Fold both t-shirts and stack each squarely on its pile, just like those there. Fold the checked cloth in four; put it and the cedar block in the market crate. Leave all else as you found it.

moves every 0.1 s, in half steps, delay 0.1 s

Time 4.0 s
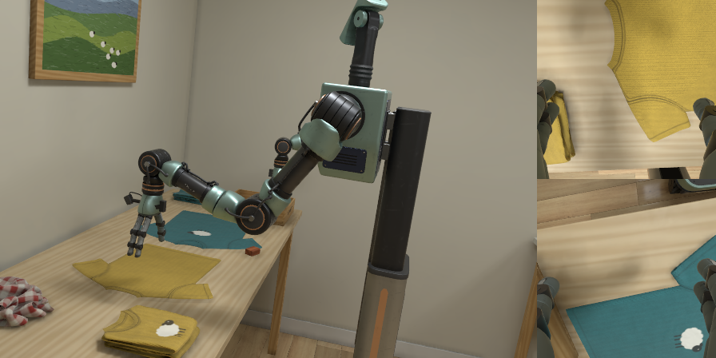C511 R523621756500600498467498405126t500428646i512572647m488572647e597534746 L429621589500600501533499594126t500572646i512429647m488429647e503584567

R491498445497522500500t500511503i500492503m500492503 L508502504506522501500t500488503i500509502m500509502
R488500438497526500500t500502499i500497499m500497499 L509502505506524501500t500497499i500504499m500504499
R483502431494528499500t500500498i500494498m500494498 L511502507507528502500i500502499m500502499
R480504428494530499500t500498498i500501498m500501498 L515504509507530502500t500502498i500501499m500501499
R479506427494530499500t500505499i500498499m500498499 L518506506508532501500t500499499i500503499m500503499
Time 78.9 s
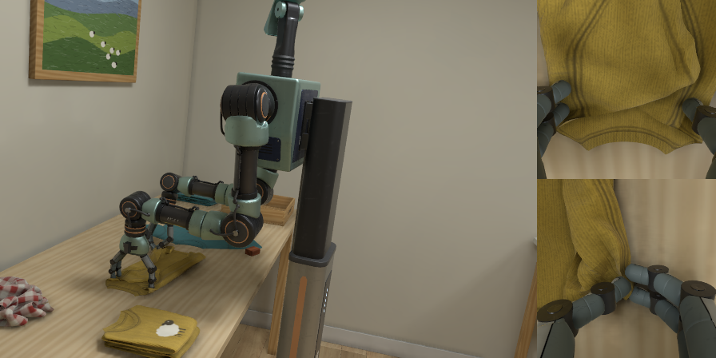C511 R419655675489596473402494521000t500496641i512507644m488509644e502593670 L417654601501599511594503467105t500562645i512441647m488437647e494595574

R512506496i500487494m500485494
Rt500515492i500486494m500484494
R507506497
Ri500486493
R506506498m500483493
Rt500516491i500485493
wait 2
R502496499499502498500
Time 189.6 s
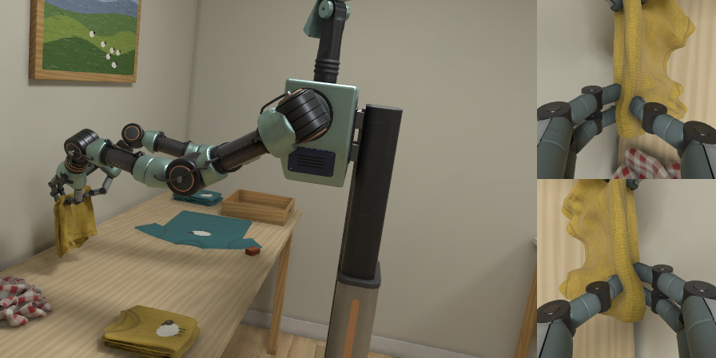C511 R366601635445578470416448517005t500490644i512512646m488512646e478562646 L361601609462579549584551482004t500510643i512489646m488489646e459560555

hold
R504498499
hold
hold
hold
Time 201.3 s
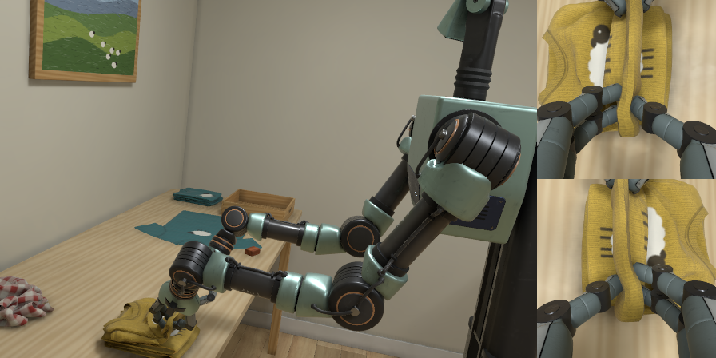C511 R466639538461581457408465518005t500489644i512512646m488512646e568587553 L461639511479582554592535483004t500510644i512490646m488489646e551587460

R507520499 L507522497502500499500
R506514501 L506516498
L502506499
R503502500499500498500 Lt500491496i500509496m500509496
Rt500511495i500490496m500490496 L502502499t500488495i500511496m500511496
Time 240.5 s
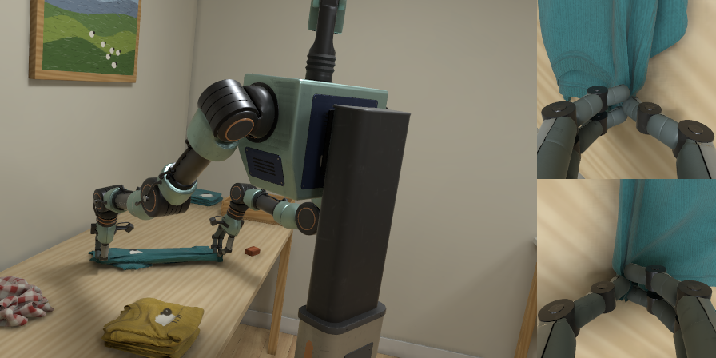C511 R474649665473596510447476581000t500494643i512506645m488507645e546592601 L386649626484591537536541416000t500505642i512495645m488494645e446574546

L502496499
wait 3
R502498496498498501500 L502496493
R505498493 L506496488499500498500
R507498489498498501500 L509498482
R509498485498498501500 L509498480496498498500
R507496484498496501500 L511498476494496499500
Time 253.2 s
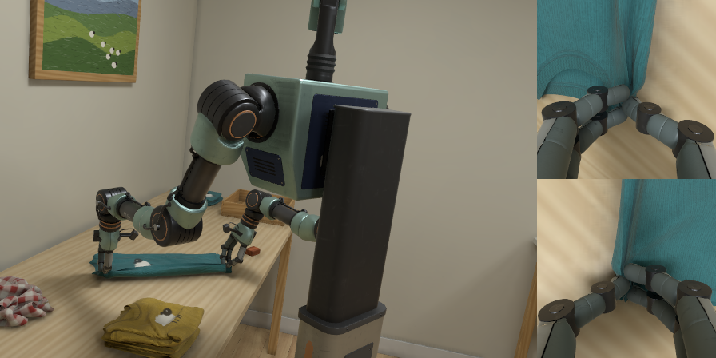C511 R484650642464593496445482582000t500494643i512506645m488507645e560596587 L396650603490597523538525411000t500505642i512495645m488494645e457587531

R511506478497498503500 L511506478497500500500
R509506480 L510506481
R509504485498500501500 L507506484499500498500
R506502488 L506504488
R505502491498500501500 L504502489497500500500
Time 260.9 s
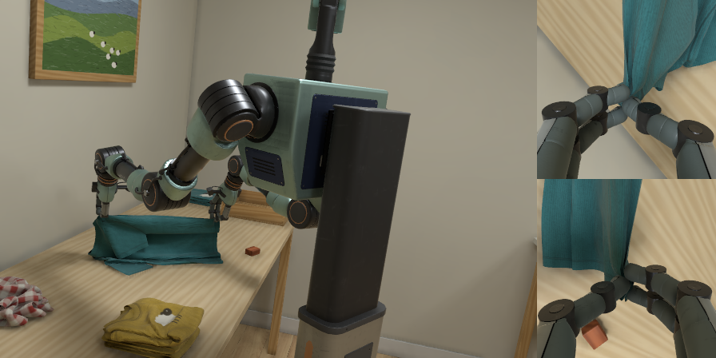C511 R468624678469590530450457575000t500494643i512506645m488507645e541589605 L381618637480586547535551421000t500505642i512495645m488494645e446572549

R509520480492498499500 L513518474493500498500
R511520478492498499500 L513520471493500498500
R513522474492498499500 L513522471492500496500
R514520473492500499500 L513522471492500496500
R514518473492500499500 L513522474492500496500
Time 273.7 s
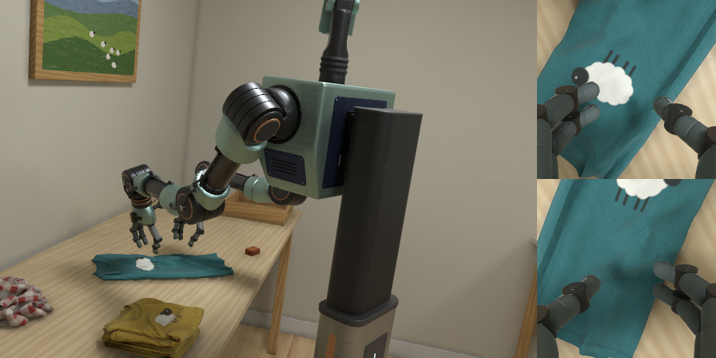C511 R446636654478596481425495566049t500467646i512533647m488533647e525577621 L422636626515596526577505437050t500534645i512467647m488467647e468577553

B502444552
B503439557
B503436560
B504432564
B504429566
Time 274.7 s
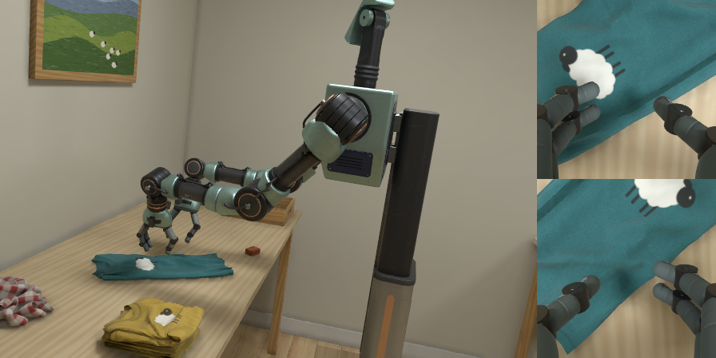C511 R439636659489595473403495524049t500467646i512533647m488533647e524577668 L431636624501596529598505479050t500534645i512467647m488467647e506577581

B505425571
B505424572
B504428568
B504428567
B503433563
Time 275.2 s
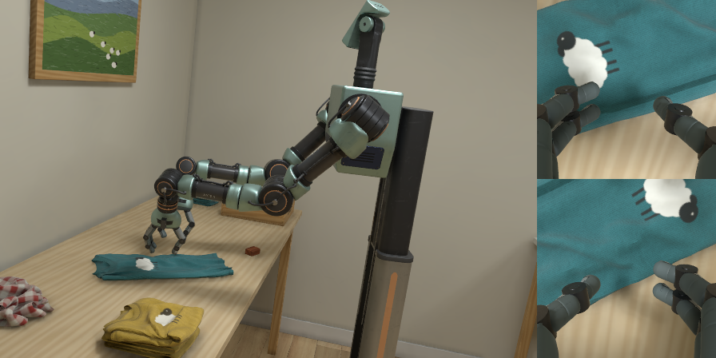C511 R435636660495595471400496502049t500467646i512533647m488533647e517577686 L435636624494596529600505502050t500534645i512467647m488467647e517577597

B503437559
B503441556
B502446551
B502450547
B501455542
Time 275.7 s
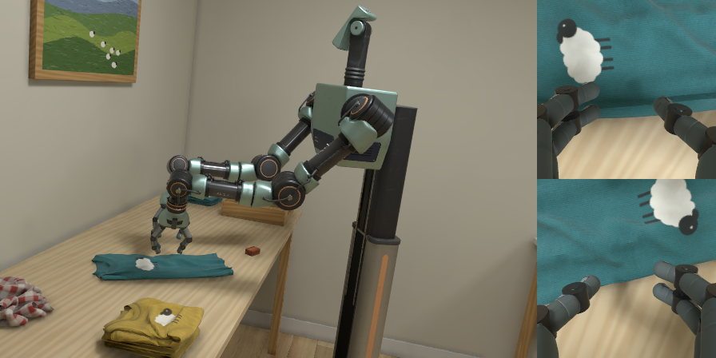C511 R431636661501595470402496481049t500467646i512533647m488533647e506577703 L438636625489596527597505522050t500534645i512467647m488467647e525577616

B501462536
L503498497 B501467531
B501474525
B500481518
B500488512
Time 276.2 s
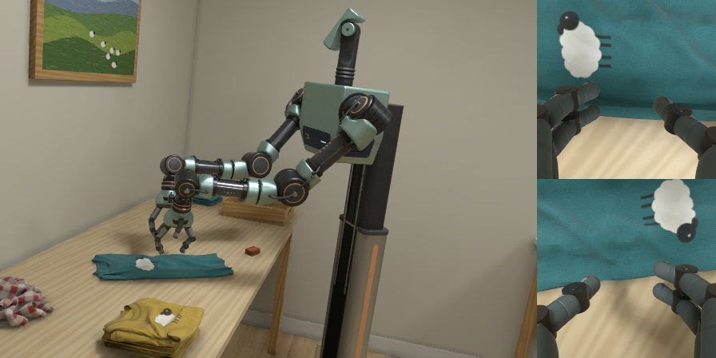C511 R428636661505595471405496468049t500467646i512533647m488533647e497577713 L440636626485596525593505535050t500534645i512467647m488467647e527577629

B500494506
hold
hold
hold
hold
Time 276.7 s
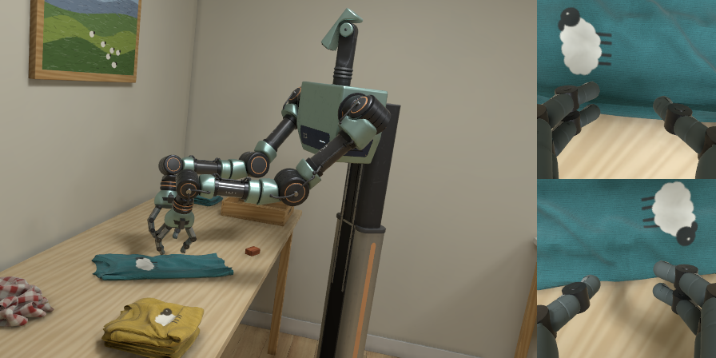C511 R428636660506595471406496466049t500467646i512533647m488533647e496577713 L441636626485596525593505537050t500534645i512467647m488467647e527577630

hold
R503504500 L503504500
R503510497 L503510500
R503518495 L503520497
R502524493 L503524497
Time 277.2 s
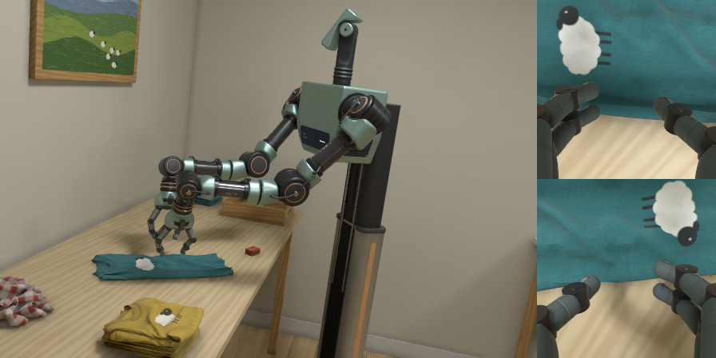C511 R428638660506595471406496467049t500467646i512533647m488533647e496577713 L441638626485596525593505537050t500534645i512467647m488467647e527577630

R503530495 L503530497
R505530493 L502530499500498500500
R505530493498498501500 L503530500
R504530492 L504530499
R503530495 L503530497
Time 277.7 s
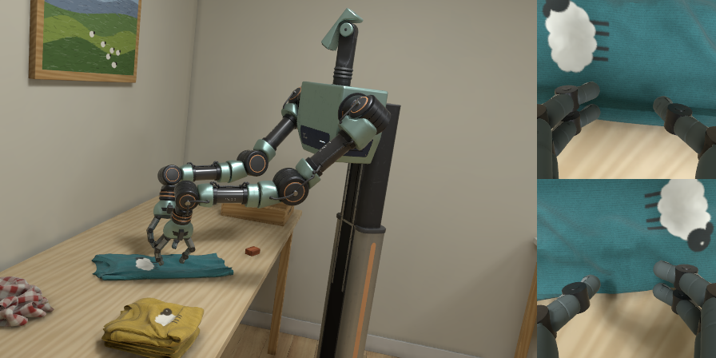C511 R429645658506595471406495466049t500467646i512533647m488533647e495575712 L441645625485596525593505537050t500534645i512467647m488467647e527576629

R503528495501500502500 L503528497
R502522496 L503522497
R502512496 L504514499
R504506499 L503506500
hold
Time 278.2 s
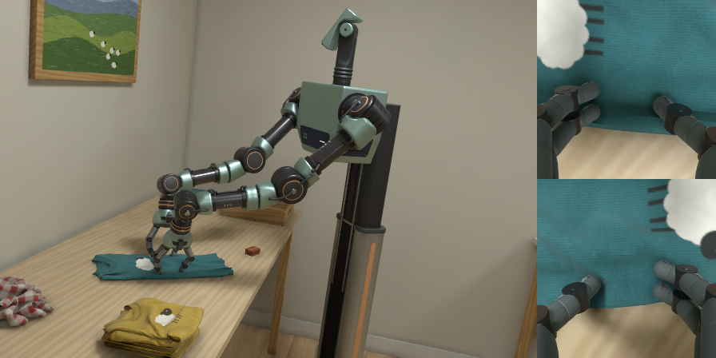C511 R429653656505596471406495466049t500467646i512533647m488533647e492573711 L441653625485596525593505537050t500534645i512467647m488467647e525575627

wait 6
R503496500
hold
hold
hold
R504498502 L503500500
R504502499 L501502502
R504504499 L501504502
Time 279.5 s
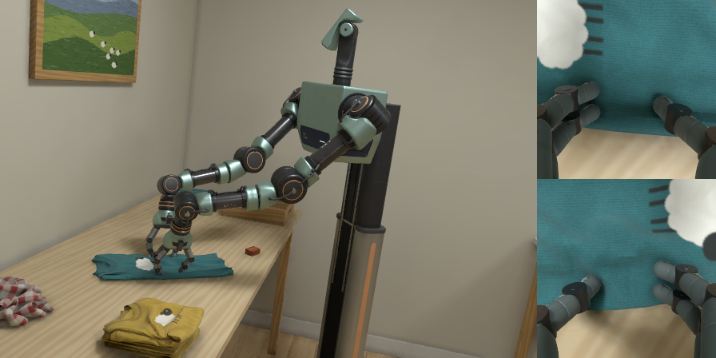C511 R429653656505596471406495466049t500467646i512533647m488533647e492573711 L441653625485596525593505537050t500534645i512467647m488467647e525574627

R502504499 L501504502
R502504499 L503504503
R504506499 L503504503
Rm500501500 Lm500499500
Rt500499500 L503504503
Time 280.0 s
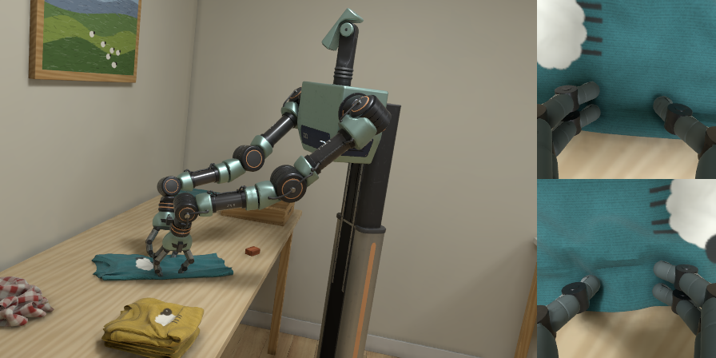C511 R429654655505596471406495466049t500466646i512533647m488532647e491571710 L441654625484596525593505538050t500534645i512467647m488468647e524573626

R503506500
Rt500499500m500501500
hold
Rt500499499m500502500
Rt500502499i500497499m500499500 Lt500498500i500503499m500501500
R506504501t500507499i500494499m500495500 L503504503t500493499i500506499m500505500
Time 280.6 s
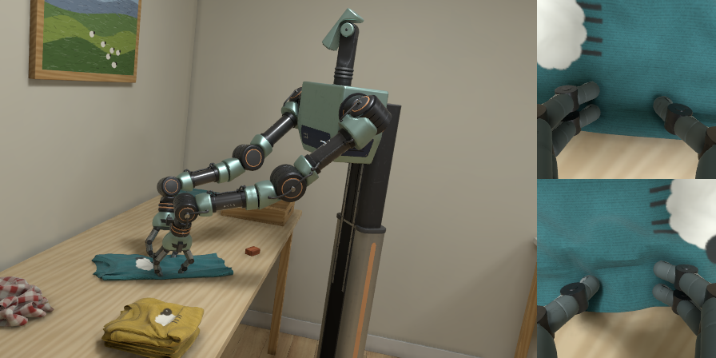C511 R429654655505596471406495466050t500466645i512533647m488532646e490571710 L441654625484596525593505538050t500534645i512467647m488468646e524573626

R507504502t500514498i500489498m500490499 L504506505t500485497i500512498m500511499
Rt500522494i500483496m500483496 L505504503501498502500t500478493i500517496m500517496
R507506502t500524492i500481495m500480495 L508504504t500477492i500518495m500520495
Rt500515496i500487497m500485497 L508504504500500500500t500487496i500512497m500514497
R508502504t500505500i500494500m500493500 L505504503498500501500t500497501i500505500m500506500
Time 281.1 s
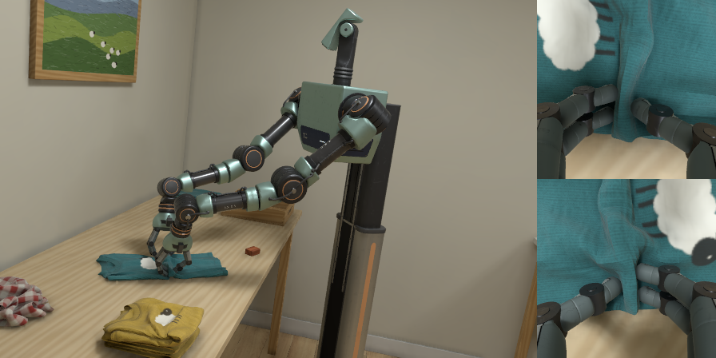C511 R429655655505596471406494466004t500492638i512512642m488513642e491571710 L441655625483595525592506538005t500509639i512488642m488486642e525575627

R508502504t500498503i500499501m500498502 Lt500503504i500500502m500501502
R510504502t500497503i500500501m500500502 L508504504t500503503m500500502
R508506501500500500500t500493503i500504501m500504502 L508506504500500500500t500506503i500496502m500497502
Rt500491504i500506503m500506503 L507506505501500502500t500508503i500494502m500496502
R508508504500500500500t500491503i500507502m500507503 L505508503500500503500t500508503i500494502m500495503
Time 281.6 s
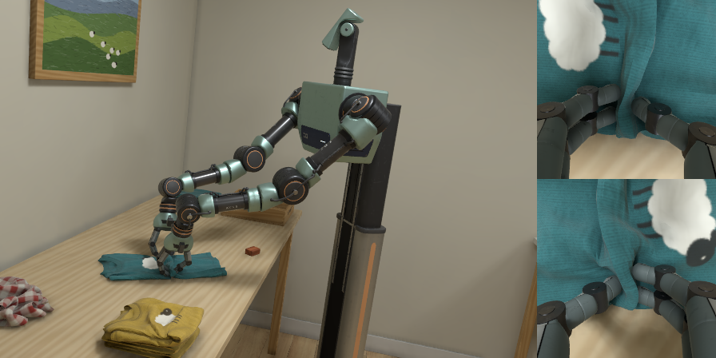C511 R429655655504596471406494466009t500487642i512514644m488513643e492572710 L441655625482595524592508538012t500514643i512486645m488485644e526575628

R508508504t500496502i500502501m500505503 L505508503t500503502i500499501m500496502
R508508504498500501500t500501501i500497500m500502502 L507508502498498501500t500497500i500504499m500500501
Rt500508498i500491498m500496500 L507508502t500489497i500510497m500506499
R508508504t500516494i500486495m500490497 L507508502t500482492i500516494m500512496
Rt500520490i500483493m500484494 L505508503500500500500t500480490i500517493m500516494
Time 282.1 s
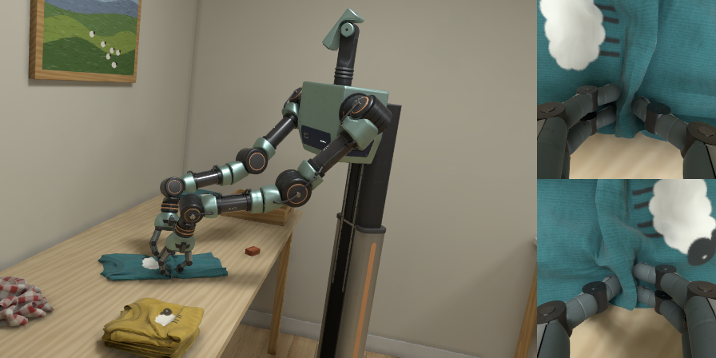C511 R430654655503595470406492466003t500491642i512511644m488512644e494574711 L441655626479595523591511539004t500509642i512489644m488486644e528578629

Rt500516492m500486495 L508506504m500515494
R508506504t500516492i500485494m500487496 Lt500484492i500515494m500515495
L508506504502500499500
R510508502t500516491i500484493 L508508504m500516495
R510508502t500517491m500487495 Lt500484491m500516494
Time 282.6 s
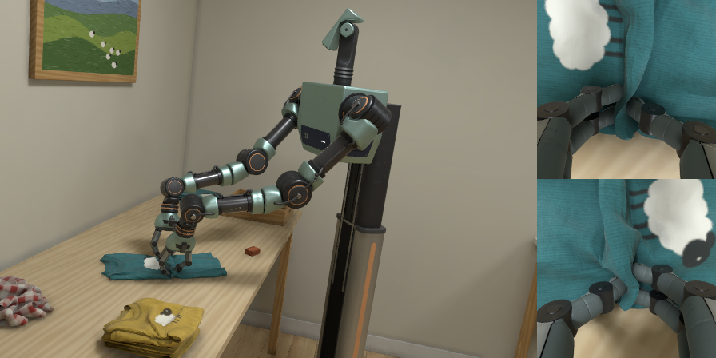C511 R430655655502595470406492466000t500493642i512511645m488509643e494574711 L442655626478595522591512539002t500508642i512490645m488487644e529578629

Li500516493
Ri500483493 Lt500483491m500516494
R508508504 L508508504
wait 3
R508502504m500486494 L508502504
R508496504 L507496502502500496500
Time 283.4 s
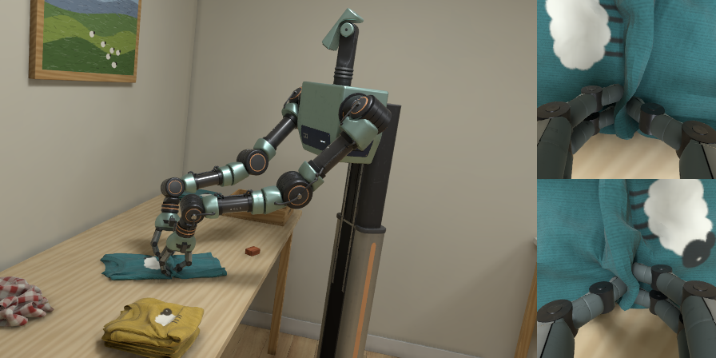C511 R430654655503595470406492466000t500493642i512511645m488508643e495575711 L442654626478595523591512539002t500507642i512490645m488487645e530579630

R507486502500500497500t500518490 L504486502503502495500m500517493
R503476500499500496500 L501476502505502493500
R498466501501500494500i500483492 L500466500505502496500
R497460503501500494500 L499460498505502496500
R496454501501500494500 L499456498505504493500
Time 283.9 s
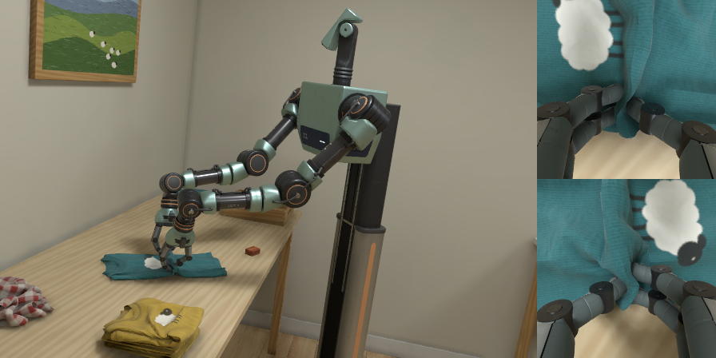C511 R430650655506595470406495466000t500493642i512510645m488508644e495575711 L442650626482595526592507538001t500508642i512490645m488489645e529578629

R496450501498500494500 L495448497505504493500
R490444500 L490444498505504496500
R487440500 L487440497
R483436501496500501500 L483436498501502502500
R480436501495498504500 L480436501501502504500
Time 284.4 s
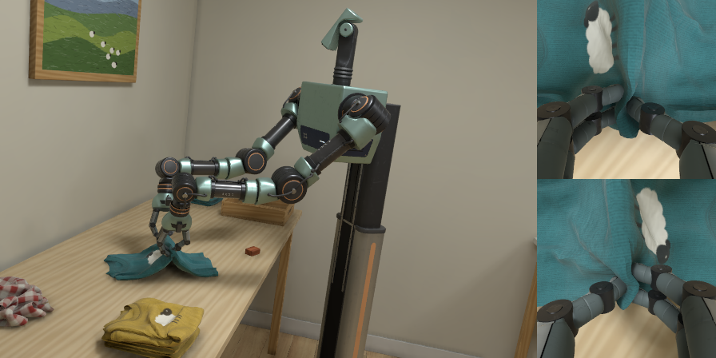C511 R427634655508594468406497466000t500493642i512510645m488508644e493574711 L439634625486595529593503536001t500508642i512490645m488489645e525574627

R478438502497498505500 L477438500501502507500
R476438499495500507500 L474438500499500508500
R474440500495500509500 L473440499499500511500i500516493
R474440500494500512500 L473438499497500513500
R473440499494500512500 L475440497496500514500
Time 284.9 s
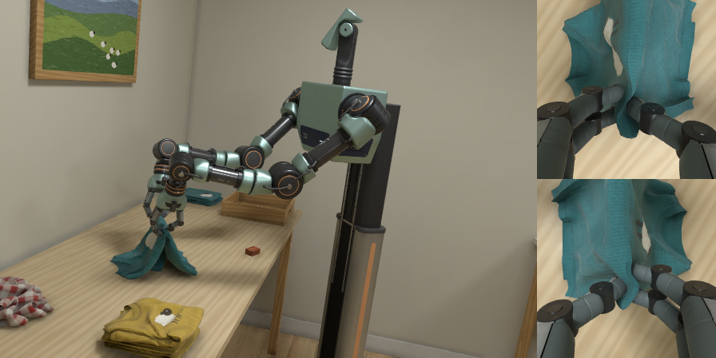C511 R420619655502593464407488465000t500493642i512510645m488508644e491572711 L431619625478593529593511535001t500508642i512490645m488489645e521571627

R473442496494500512500 L475442495496500514500t500482490
R471442493493500513500 L471442490496500514500i500517492
R470444488494500515500 L469442487494500515500
R469444487494500515500 L469446487493500516500m500516493
R469444484493500516500 L469446487493500516500
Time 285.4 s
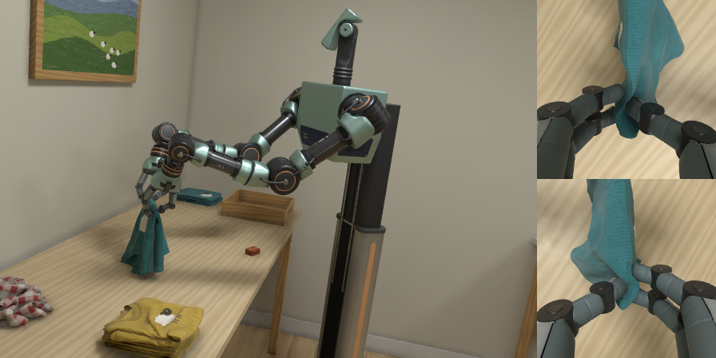C511 R412605653490591460409476466000t500494642i512510645m488507643e488568710 L423604622466591524591525534000t500507642i512491645m488489645e519568627

R467446485492500519500 L467446485494500518500
R466448484492500519500 L466446484494500518500
R465450485492500519500 L466450484492500519500
R465452485494500521500 L465452485492500519500
R463452486494500521500 L463452486491500520500
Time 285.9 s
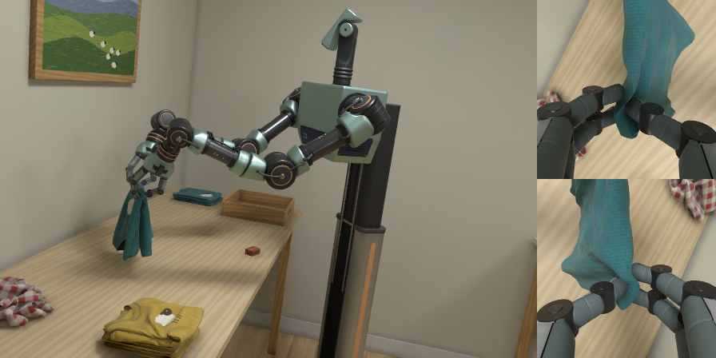C511 R402593649477586454414460468000t500494642i512510645m488507643e485565709 L414593618454586519586539532000t500507642i512491645m488489645e516564626

R463452483492502522500 L463454486491500520500
R462454485492502522500 L462456485490498523500
R462456485492500522500 L462456485490498523500
R459456484492500525500 L461456483490500523500
R459460484492500525500 L459456484490500523500
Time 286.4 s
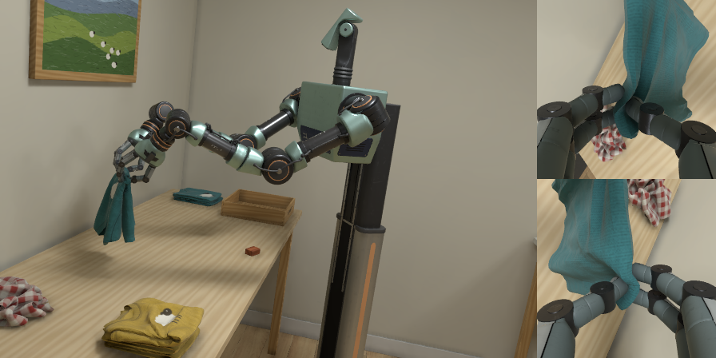C511 R390580644459576449425441472000t500494642i512510645m488507643e482561708 L401580614436576512576559528000t500507642i512491645m488489645e513560625

R459460484490500523500i500482492 L458460483490500523500
R456460484490502523500 L456462484490498523500
R460464486492502522500m500487494 L461464483492498522500
R463468486494500521500 L466468487494500521500
R467472488494500518500 L469472487492500519500t500483491
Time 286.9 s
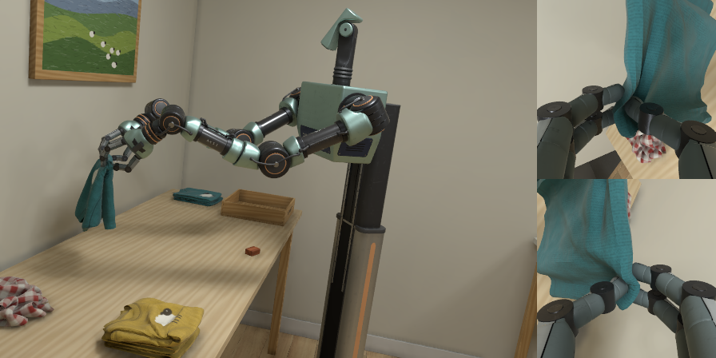C511 R378571640446563444437426477000t500494642i512510645m488507644e479556707 L390571609423563507563574524000t500506642i512490645m488489645e510555623

R471476490494500515500 L471476490493500516500
R478480492494502512500 L477480490494500512500
R479482494496502511500m500486494 L481482492496500511500m500516493
R488488494498500510500 L488486494496500508500
R492488496498500507500t500518490 L492488496498498507500i500518492
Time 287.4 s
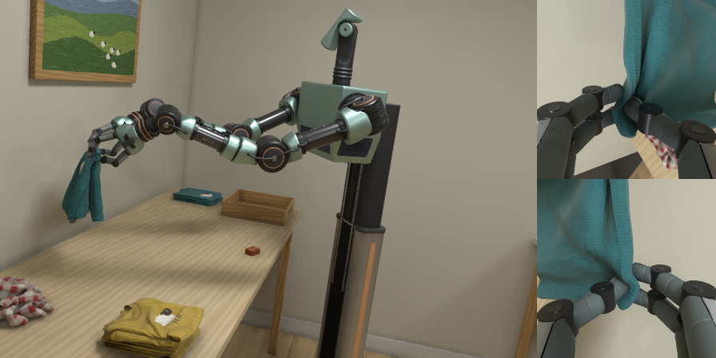C511 R371566637439555443446418480000t500494642i512510645m488507644e477552707 L383566607416555504554582520000t500506642i512490645m488489645e508551622

R497494500498500504500 L497494500
Lm500517492
Lt500483490
hold
hold
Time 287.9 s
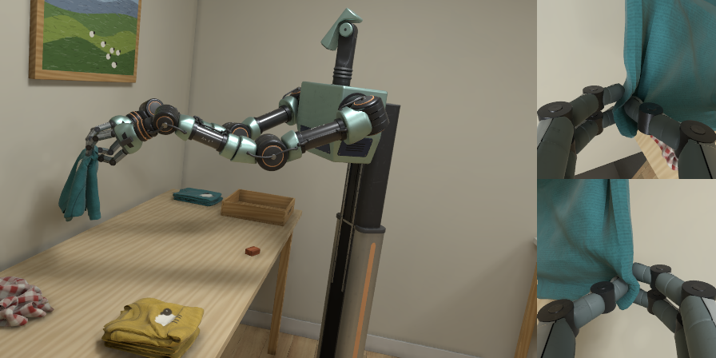C511 R370566637438553442447417481000t500494642i512510646m488507644e477552707 L382566606416554503553582520000t500506642i512491646m488490645e508550622

hold
L506498501
hold
L506496501
hold
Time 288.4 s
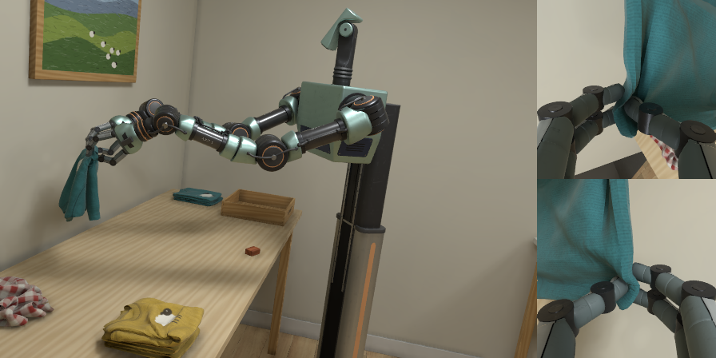C511 R370566637438553442447417481000t500494642i512510646m488507644e477552707 L382566606416554503553582520000t500506642i512491646m488490645e508551622

hold
hold
hold
hold
hold
hold
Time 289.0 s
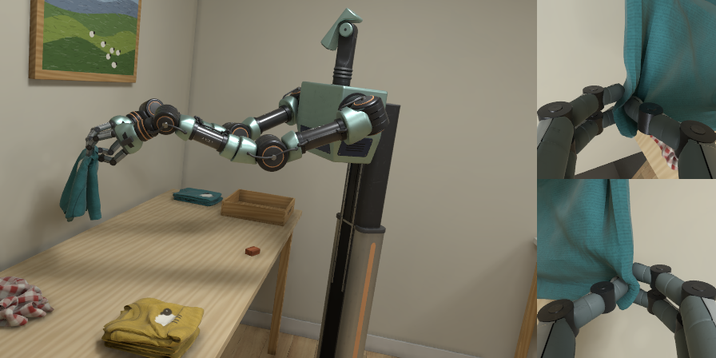C511 R370566637438553442447417481000t500494642i512510646m488507644e477552707 L382566606416554503553582520000t500506642i512491646m488490645e508551622

hold
hold
hold
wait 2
B499499498
B497495491
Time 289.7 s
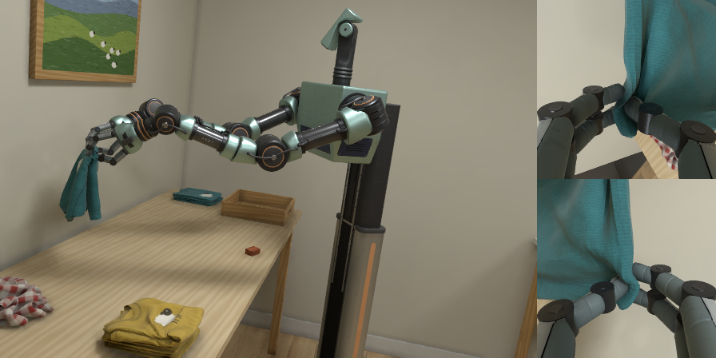C511 R370566637438553442447417481000t500494642i512510646m488507644e477552707 L382566606416554503553582520000t500506642i512491646m488490645e508551622

B492489478
B486481463
B480475450
B476469439
R506494511 B472465429
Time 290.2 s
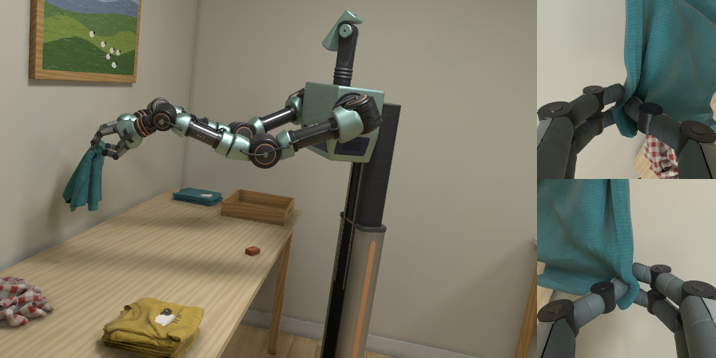C511 R368566678430553452445417488000t500494642i512510646m488507644e484552733 L375566646417554515555582513000t500506642i512491646m488490645e503551645

B470463425
Lt500482490 B469463423
B469463423
B471465426
R506496498500500500500 B474468432
